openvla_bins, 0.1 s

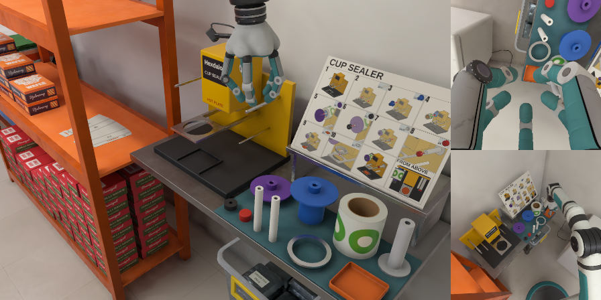R 64 -117 832, 10 86 50, 99 -9 -4, 42, tips 0 -30 147, 27 -9 146, 17 23 146, -17 23 146, -27 -9 146. Base. Camera 1619, 0 -85 -53

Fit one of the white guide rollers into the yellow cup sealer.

128 128 128 128 128 128 68 128 128 128 128 128 128 128 128 128 128 128 128 128 128 128 131 105 139
